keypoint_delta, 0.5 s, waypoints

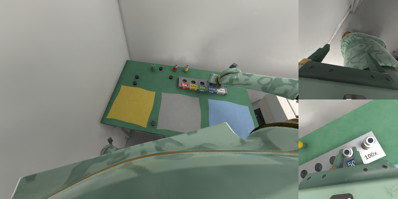R 427 528 417, 24 82 53, 91 0 -41, 27. L -204 792 -2, -1 100 0, 97 1 24, 110. Base. Camera 1352, 0 88 48, 100 0 0

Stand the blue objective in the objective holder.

R500503500507501497493501503 L500500500
